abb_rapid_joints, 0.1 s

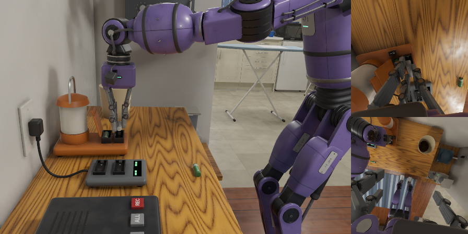R joints 114 42 -63 77 -79 107 -117, 576 7 477, 0 0 -100, 0 -100 0, 128. L joints 75 37 -50 46 66 -83 -68, 702 222 88, 0 0 -100, -100 -4 0, 12. Torso joints 515. Camera 644 1056 386, -12 -94 -32, -99 11 5
T_ROB_R: MoveAbsJ [113.8,41.6,-63.4,77.0,-79.2,106.9,-116.8], vmax, fine, tool0;
T_ROB_R: g_MoveTo 127.9;
T_ROB_L: MoveAbsJ [74.9,36.7,-49.7,46.1,66.0,-83.3,-67.8], vmax, fine, tool0;
T_ROB_L: g_MoveTo 12.4;
Set_torso [515.5];

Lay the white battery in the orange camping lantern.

T_ROB_L: MoveAbsJ [74.7,36.7,-49.6,46.1,65.8,-82.9,-67.6], vmax, fine, tool0;
T_ROB_L: g_MoveTo 0.0;
